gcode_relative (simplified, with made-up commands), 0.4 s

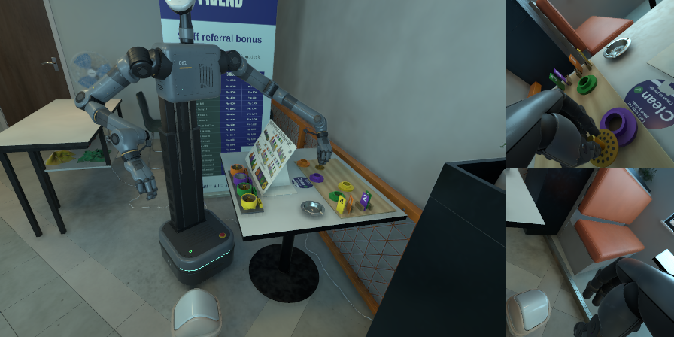R 374 -369 914, -1 -2 -100, 100 9 -1, 34, tips 17 22 123, 26 72 125, 6 72 124, -13 40 67. L 513 545 843, 0 0 -100, -91 41 0, 4, tips 17 -37 124, 25 -61 125, 6 -55 124, -13 -41 60. Base. Camera 1244 -603 1484, -66 58 -48, 64 77 5

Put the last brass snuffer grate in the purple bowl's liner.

T1 G91 G1 X0.0 Y0.0 Z0.0 A0.0 B0.0 C0.0 S34.5
T2 G91 G1 X44.6 Y-66.7 Z50.5 A-0.2 B-0.1 C-1.2 S0.0
T2 M100 (thumb) 0.3 -3.8 -2.0
T2 M100 (index) 0.0 1.8 -0.8
T2 M100 (ring) 0.0 -1.0 -0.7
